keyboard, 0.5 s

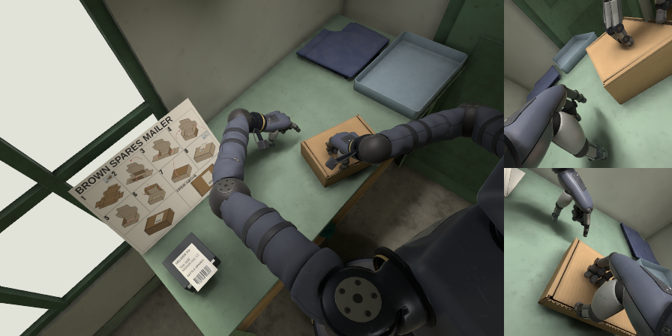R 148 824 495, -3 100 1, -35 -2 94, 45, tips 15 16 125, 21 79 126, 4 75 126, -13 79 121, -28 82 110. L -7 862 620, 16 98 8, -88 17 -44, 62, tips 15 5 124, 15 -101 125, 6 -44 74, -10 -40 66, -22 -39 59. Camera 1712, -12 86 50, 99 14 0

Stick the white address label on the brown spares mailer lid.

R> d61 r41 w38 q14 x17 thumb 0 5 0 index 0 -9 0 middle 0 -8 0 ring 0 -7 0 little 0 -6 0 L> a63 r51 s21 x35 thumb 0 -17 0 index 0 19 0
